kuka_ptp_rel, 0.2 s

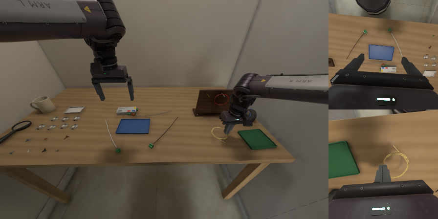R joints -48 141 31 88 -61 32 130, 538 -342 832, 0 0 -100, -1 100 0, 0. L joints 146 13 -140 74 -81 59 131, 542 183 1046, 0 0 -100, 0 100 0, 110. Torso joints 565. Base. Camera 142 -3 1289, 79 -1 -61, -2 -100 0

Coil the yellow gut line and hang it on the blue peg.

R: PTP_REL {A1 1.13, A2 -1.29, A3 -0.10, A4 0.92, A5 0.68, A6 -1.63, A7 0.01}
R: GRIP(0.2)
